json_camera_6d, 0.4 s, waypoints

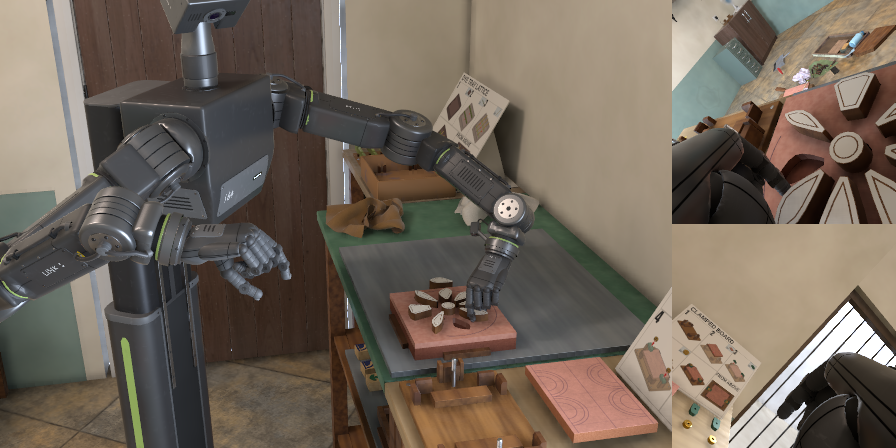R -84 72 1008, 60 74 30, 80 -55 -23, 19, tips 12 17 104, 13 62 105, 5 36 62, -8 34 55, -18 33 50. L 275 171 1551, 1 93 37, 61 -29 74, 16, tips 13 -19 104, 13 -60 105, 5 -37 54, -9 -35 48, -18 -35 44. Base. Camera 811, -3 -93 -38
{"right": {"position": [-0.084, 0.072, 1.008], "rotation": [0.007, -0.378, 0.926, 0.802, -0.551, -0.231], "gripper": 0.019, "thumb": [0.012, 0.017, 0.104], "index": [0.013, 0.062, 0.105], "middle": [0.005, 0.036, 0.062], "ring": [-0.008, 0.034, 0.055], "little": [-0.018, 0.033, 0.050]}, "left": {"position": [0.275, 0.171, 1.551], "rotation": [-0.792, -0.220, 0.570, 0.611, -0.294, 0.735], "gripper": 0.016, "thumb": [0.013, -0.019, 0.104], "index": [0.013, -0.060, 0.105], "middle": [0.005, -0.037, 0.054], "ring": [-0.009, -0.035, 0.048], "little": [-0.018, -0.035, 0.044]}, "base": [0.000, 0.000, 0.000]}

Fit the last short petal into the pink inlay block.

{"right": {"position": [-0.084, 0.072, 1.009], "rotation": [0.007, -0.377, 0.926, 0.802, -0.551, -0.231], "gripper": 0.019, "thumb": [0.013, 0.018, 0.104], "index": [0.012, 0.062, 0.105], "middle": [0.005, 0.036, 0.061], "ring": [-0.008, 0.034, 0.055], "little": [-0.018, 0.033, 0.050]}, "left": {"position": [0.274, 0.137, 1.554], "rotation": [-0.792, -0.220, 0.570, 0.611, -0.294, 0.735], "gripper": 0.018, "thumb": [0.013, -0.019, 0.104], "index": [0.013, -0.060, 0.105], "middle": [0.005, -0.037, 0.062], "ring": [-0.009, -0.034, 0.052], "little": [-0.018, -0.034, 0.048]}, "base": [0.000, 0.000, -0.001]}
